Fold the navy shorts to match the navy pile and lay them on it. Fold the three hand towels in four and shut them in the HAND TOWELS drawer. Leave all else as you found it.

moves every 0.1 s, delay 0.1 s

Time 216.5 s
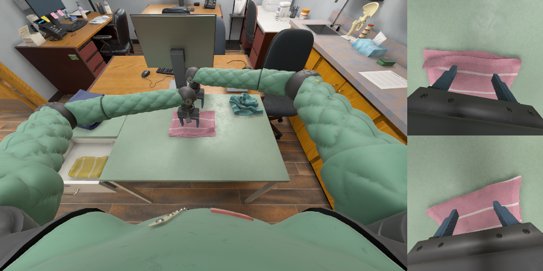C555 R488658421500600500600500490080e598577361 L482658379500600500400500510080e365593334 E500554

R491503499501493500500 L507504504500492500500
R496501499500496500500 L504501501
hold
hold
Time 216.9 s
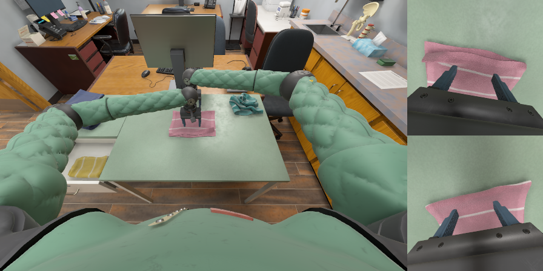C555 R484660421500600500600500499080e594578362 L485660381500600500400500500080e368596335 E500554

hold
R501503499 L501504499
R501509499500500500497 L500509499
R501515499 L500516499
R500518499 L500519500501500500497e505507500
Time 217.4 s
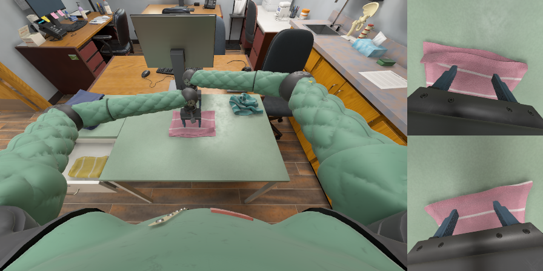C555 R484662421500600500600500499078e593579362 L485662381500600500400500500080e368597335 E500554

R500520498501500501500 L500521499
R501518498 L500517499
R501514498 L501514498
R501508499 L501509499
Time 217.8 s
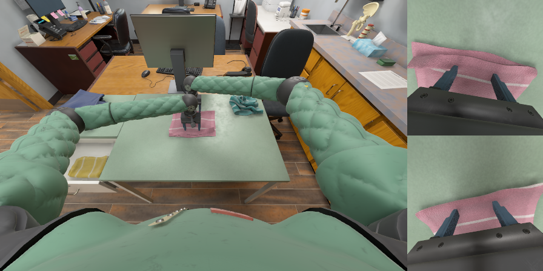C555 R485671421500600500600500499077e592584361 L484670381500600501400500500077e368599334 E500554

R500504499 L501504499
hold
L501499499
hold
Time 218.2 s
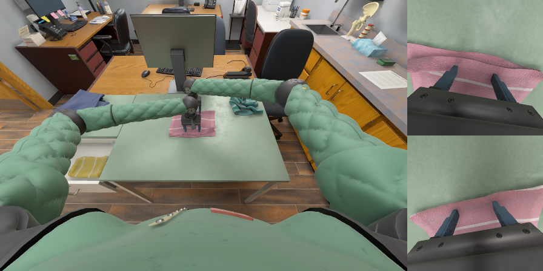C555 R484673421500600500600500499077e592585360 L484673381500600501400500500077e369601333 E500554

hold
R501500499 L501500499
R501501499 L501501499
R501502499 L501502499
R501502499 L501502499
